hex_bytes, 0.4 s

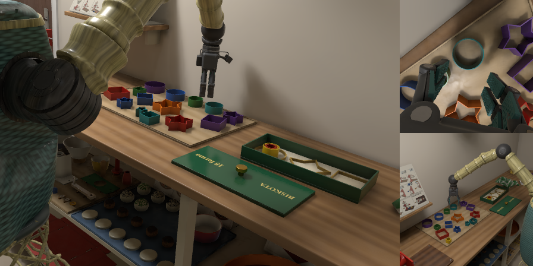R 66 440 1534, -1 100 0, -2 0 -100, 73. Base. Camera 533, 3 37 93, 100 -9 0

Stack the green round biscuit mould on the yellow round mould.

64B52F8997FD7FBA1B590800800800
